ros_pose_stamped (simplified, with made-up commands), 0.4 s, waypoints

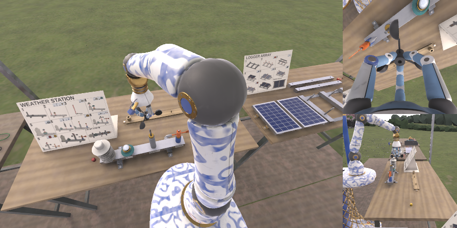R 440 148 266, 1 0 -100, 88 47 1, 17, tips 0 -16 146, 14 8 146, -14 9 146. Base. Head -14 50. Camera 14 132 757, 62 -16 -77, -25 -97 0
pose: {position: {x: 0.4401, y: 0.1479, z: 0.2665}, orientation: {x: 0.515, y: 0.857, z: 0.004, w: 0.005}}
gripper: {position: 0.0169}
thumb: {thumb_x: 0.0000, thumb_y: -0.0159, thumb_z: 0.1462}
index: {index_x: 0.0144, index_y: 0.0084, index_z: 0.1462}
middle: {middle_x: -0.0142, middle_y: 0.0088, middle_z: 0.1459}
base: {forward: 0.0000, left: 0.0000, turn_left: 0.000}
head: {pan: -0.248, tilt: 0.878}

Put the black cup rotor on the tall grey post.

pose: {position: {x: 0.3841, y: 0.1454, z: 0.2668}, orientation: {x: 0.515, y: 0.857, z: -0.001, w: 0.001}}
gripper: {position: 0.0024}
thumb: {thumb_x: 0.0000, thumb_y: 0.0008, thumb_z: 0.1374}
index: {index_x: -0.0066, index_y: -0.0034, index_z: 0.1333}
middle: {middle_x: 0.0054, middle_y: -0.0033, middle_z: 0.1331}
base: {forward: 0.0000, left: -0.0001, turn_left: 0.000}
head: {pan: -0.245, tilt: 0.879}
